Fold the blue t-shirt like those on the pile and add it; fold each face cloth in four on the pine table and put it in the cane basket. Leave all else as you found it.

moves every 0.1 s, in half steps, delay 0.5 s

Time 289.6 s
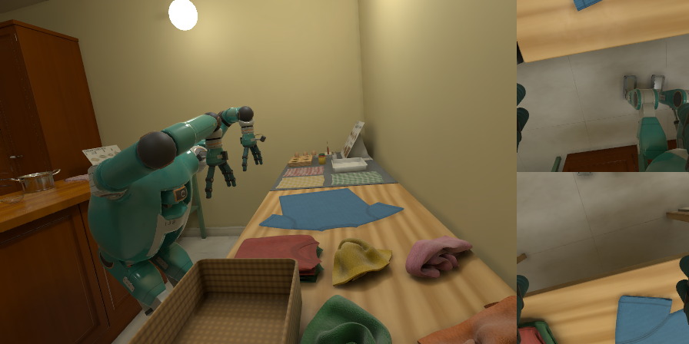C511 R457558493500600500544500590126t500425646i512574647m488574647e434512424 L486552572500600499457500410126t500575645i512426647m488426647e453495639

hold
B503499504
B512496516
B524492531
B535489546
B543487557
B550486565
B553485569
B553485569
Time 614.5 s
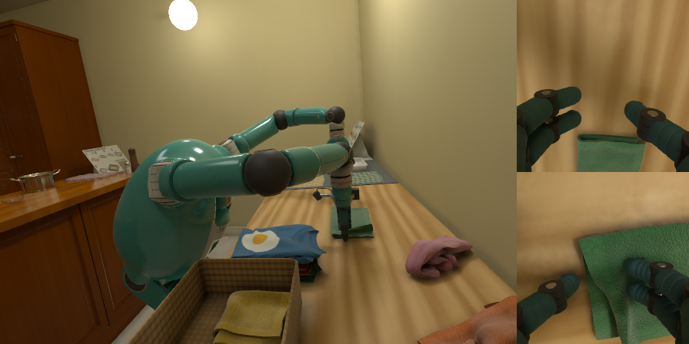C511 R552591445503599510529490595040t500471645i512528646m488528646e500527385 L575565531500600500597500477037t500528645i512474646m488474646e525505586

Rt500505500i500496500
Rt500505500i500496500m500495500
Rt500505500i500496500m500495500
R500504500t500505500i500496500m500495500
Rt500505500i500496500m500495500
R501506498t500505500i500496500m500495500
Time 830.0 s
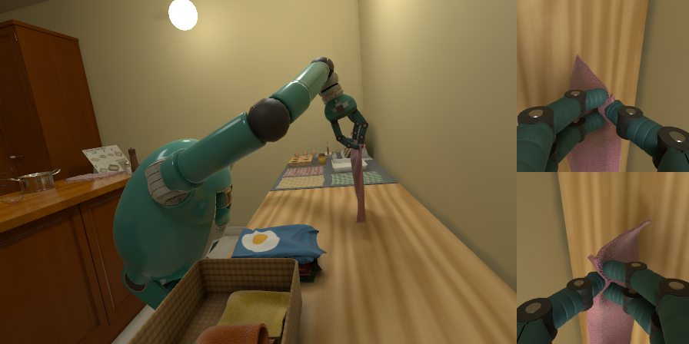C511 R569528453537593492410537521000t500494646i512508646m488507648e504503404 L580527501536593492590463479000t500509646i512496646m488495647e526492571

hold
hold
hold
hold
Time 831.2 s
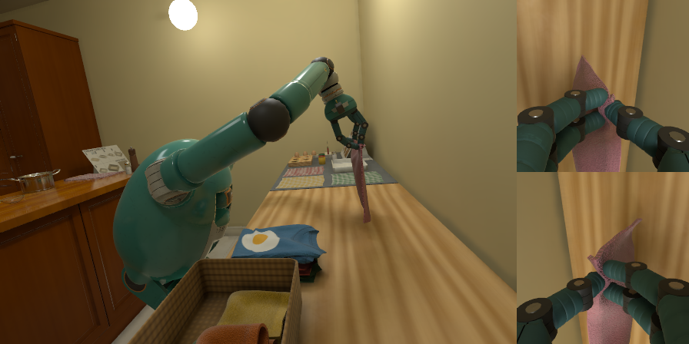C511 R569528453537593492410537521000t500494646i512508646m488507648e504502404 L580527501536593492590463479000t500509646i512496646m488495647e526492571

hold
hold
hold
hold
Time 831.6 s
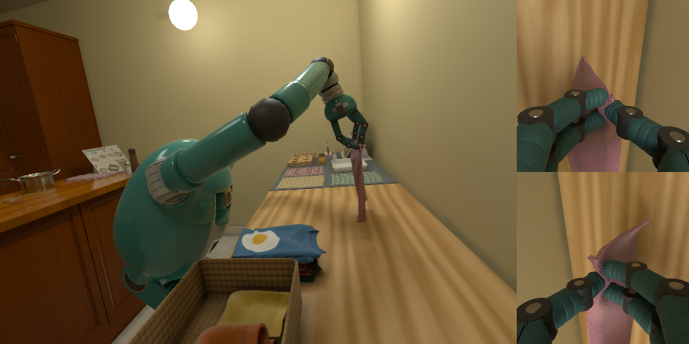C511 R569528453537593492410537521000t500494646i512508646m488507648e504502404 L580527501536593492590463479000t500509646i512496646m488495647e526492571

hold
hold
hold
hold
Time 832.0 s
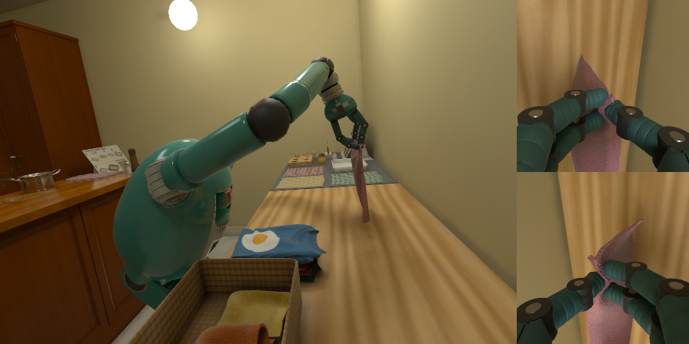C511 R569528453537593492410537521000t500494646i512508646m488507648e504502404 L580527501536593492590463479000t500509646i512496646m488495647e526492571

hold
hold
hold
hold
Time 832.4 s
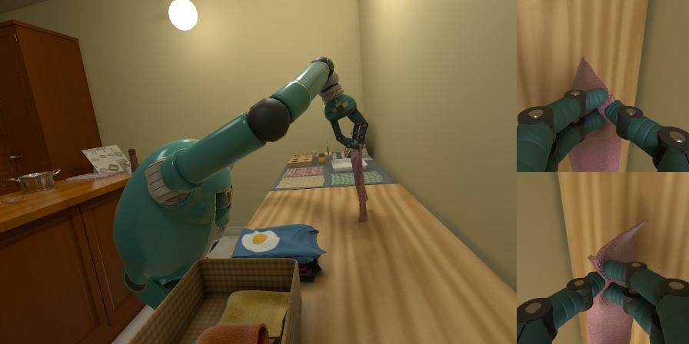C511 R569528453537593492410537521000t500494646i512508646m488507648e504502404 L580527501536593492590463479000t500509646i512496646m488495647e526492571

hold
hold
hold
hold
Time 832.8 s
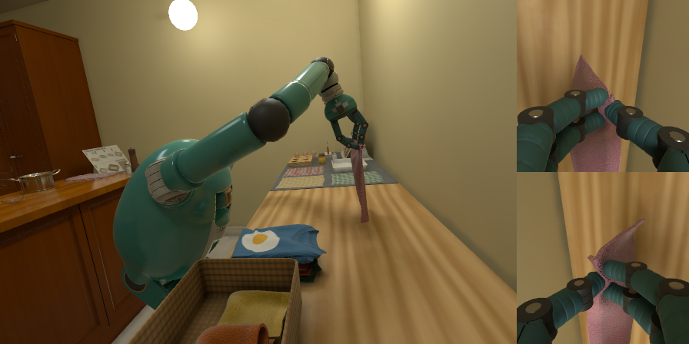C511 R569528453537593492410537521000t500494646i512508646m488507648e504502404 L580527501536593492590463479000t500509646i512496646m488495647e526492571

hold
hold
hold
hold
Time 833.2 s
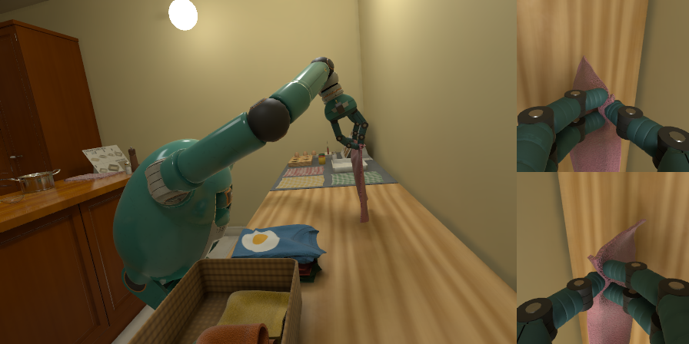C511 R569528453537593492410537521000t500494646i512508646m488507648e504502404 L580527501536593492590463479000t500509646i512496646m488495647e526492571

hold
R504512500498500499500 L504512500496502498500
R508524497499500497500 L509524500495502498500
R510532498500500496500 L511532500494502499500
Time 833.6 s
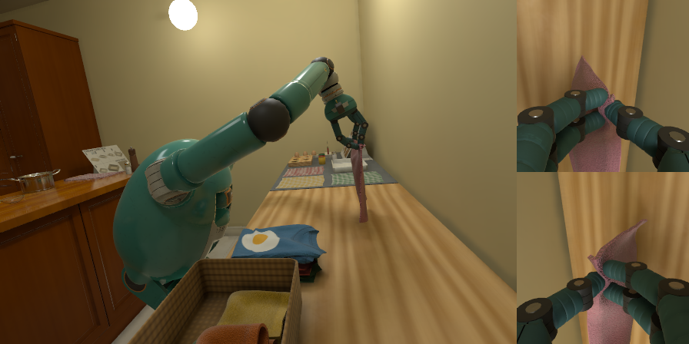C511 R569528453537593492410537521000t500494646i512508646m488507648e504502404 L580527501536593492590463479000t500509646i512496646m488495647e526492571

R508534497498502495500 L507534499492504499500
R505536498498500495500 L504536500491504496500
R502536501500500496500 L501538503491504496500
R495540502 L494540504491504500500
R488540501 L488540503492504503500
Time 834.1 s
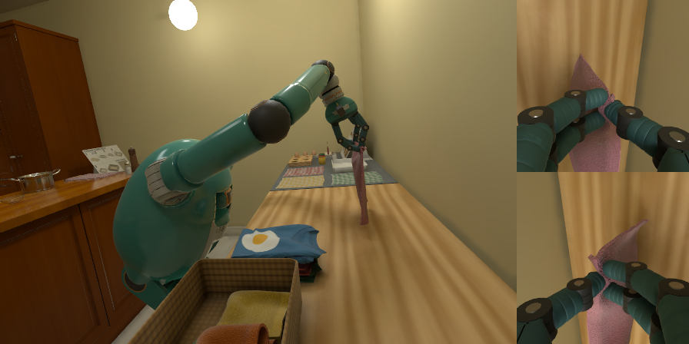C511 R570532453538592491410539521000t500494646i512508646m488507648e505505403 L581531501537592489590461479000t500509646i512496646m488495647e527495573

R476540505499500502500 L475540506492504503500
R466540507 L465540509494502504500
R463542510501500503500e496510485 L462540511494502504500
R463540510502500505500e496512485 L462542511493504506500
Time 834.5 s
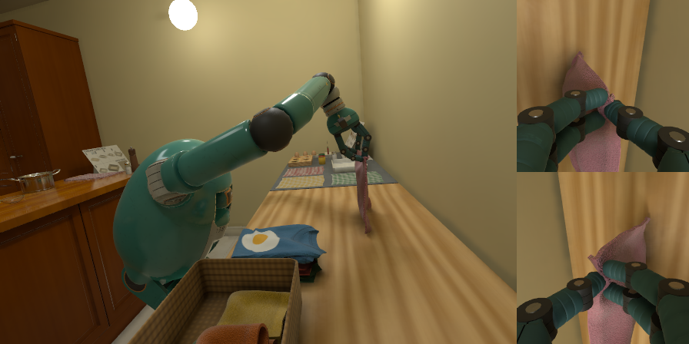C511 R570540453541591491412542521000t500494646i512508646m488507648e505510400 L582539501539590482588458479000t500509646i512496646m488495647e527499579

R461540509e499516488 L460540511495504506500
R458540510500500504500 L458540510497502507500
R458538510501500507500 L458538512497502507500
R458538512501500507500 L455538513495502506500
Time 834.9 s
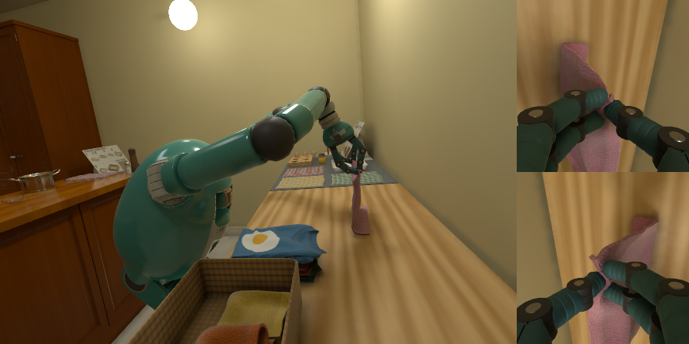C511 R565549454540591490411542521000t500494646i512508646m488507648e505513396 L576548502536590476589459479000t500509646i512496646m488495647e525503585

R456536511502500505500 L456534511495502506500
R456536511502500505500 L455534513497504507500
R457536509501500507500 L456534511497502507500e485506519
R456536511500500509500 L456536511499500508500e486502518
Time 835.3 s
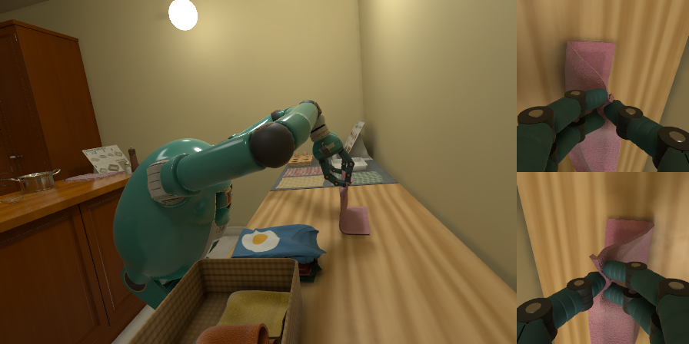C511 R555558456537592491410538521000t500494646i512508646m488507648e504517394 L567557504532591472590462479000t500509646i512496646m488495647e522506592

R458534512501500507500 L458532512499502508500
R458530510501500507500 L458530510499502508500
R458526510501500507500 L458528510500500509500
R461522509501500507500 L460522511500500509500
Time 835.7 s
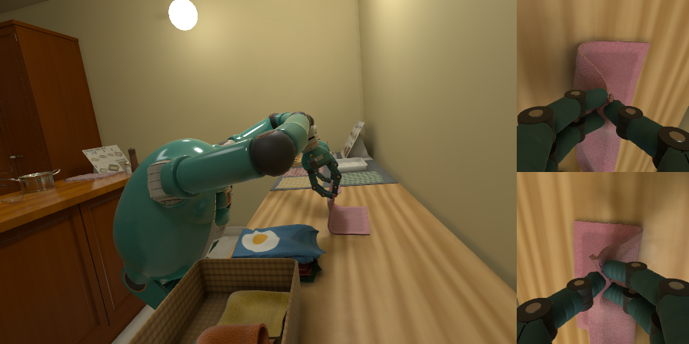C511 R546566459534594493409534522000t500494646i512508646m488507648e504521392 L557565507527591468591466478000t500509646i512496646m488495647e518508597

R463516510503500508500e500502500 L463514510500502509500
R465510510502500510500 L463510510501502512500
R465506509503500512500 L465506509503500512500
R468506508503500512500 L468504508503500512500
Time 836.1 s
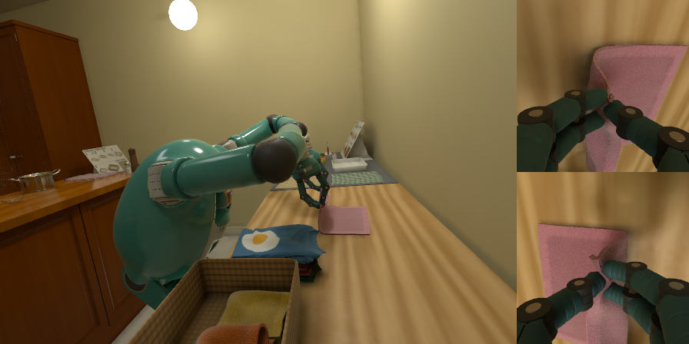C511 R536573461528596493407529522000t500494646i512508646m488507648e505524392 L547573509521592467593471478000t500509646i512496646m488495647e516510600

R473504507503500512500 L473502507502500510500
R475502506502500510500 L475502506502500510500
R485500504 L485502504
R496500500499500502500
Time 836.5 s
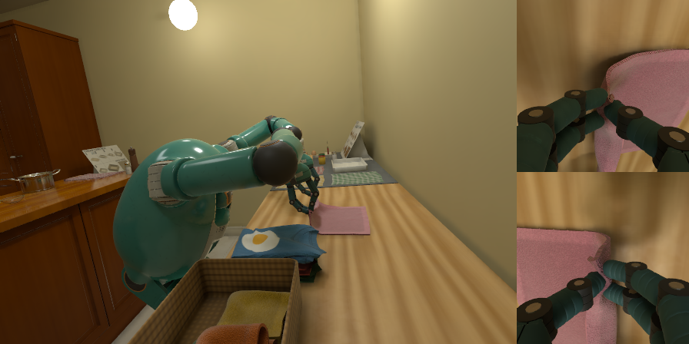C511 R527576463522597495405523522000t500494646i512508646m488507648e505525392 L539576511514594468595478477000t500509646i512496646m488495647e514510602

hold
R500500500
hold
R505498498502500501500 L505496498502500501500
